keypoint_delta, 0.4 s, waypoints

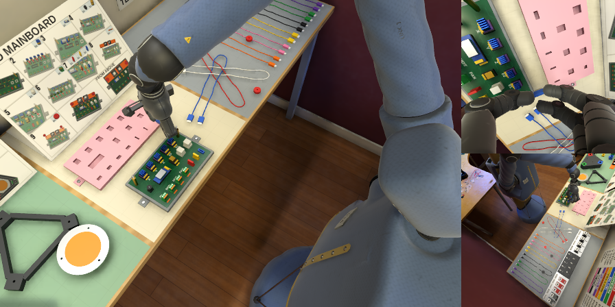R -175 798 588, -4 98 20, -54 -19 82, 7, tips 0 -17 159, 15 17 160, -15 8 160. Base. Camera 1618, 2 85 52, 100 -3 0

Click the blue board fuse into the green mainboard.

R602509449458490532468485519t500503498i500497498m500500500 B500500500
